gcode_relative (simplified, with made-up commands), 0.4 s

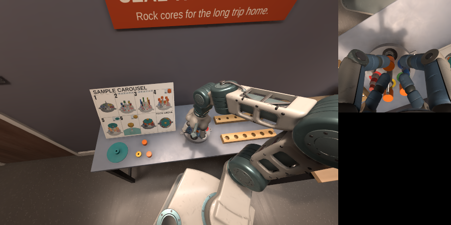R 325 241 130, 1 0 -100, 57 82 1, 30, tips 0 -25 156, 26 0 156, 0 25 157, -24 0 157. Base. Head 31 55. Camera 2 200 714, 49 29 -82, 51 -86 0

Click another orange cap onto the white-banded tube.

G91 G1 X-65.4 Y52.9 Z6.3 A0.1 B0.0 C9.2 S35.2
M100 (thumb) 0.0 -1.2 1.0
M100 (index) 1.7 0.0 1.3
